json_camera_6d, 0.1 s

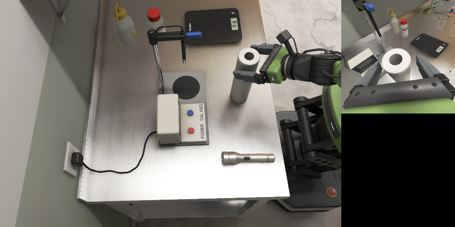R 223 -151 880, -66 -20 72, 57 -77 30, 94. Camera 971, -8 -42 -90
{"arm": {"position": [0.223, -0.151, 0.880], "rotation": [-0.492, -0.607, -0.624, 0.565, -0.768, 0.302], "gripper": 0.094}}

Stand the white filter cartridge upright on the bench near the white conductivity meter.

{"arm": {"position": [0.245, -0.148, 0.846], "rotation": [-0.491, -0.607, -0.624, 0.566, -0.767, 0.302], "gripper": 0.094}}
